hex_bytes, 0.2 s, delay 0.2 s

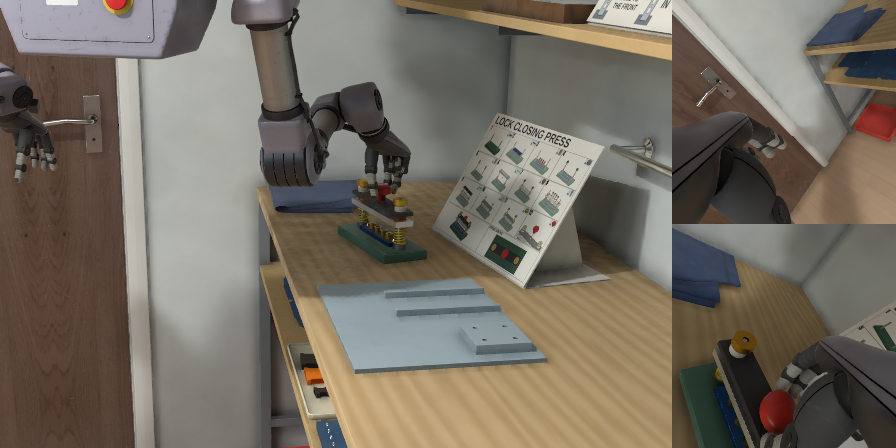R 103 463 1935, 1 100 -1, 56 1 83, 45, tips 15 18 124, 23 78 126, 5 78 126, -12 43 56, -28 40 51. L -606 415 1860, 0 100 0, -21 0 -98, 96, tips 15 12 123, 26 -105 124, 5 -106 125, -16 -106 122, -40 -102 103. Base. Camera 589, 0 27 96, 100 -1 0

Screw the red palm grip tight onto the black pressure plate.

7FD7FF8067F77FB2C58668008008008008008008008008008037F981D7F880081A800800800800800800000800800800800800800800800800800800800800800800800800800
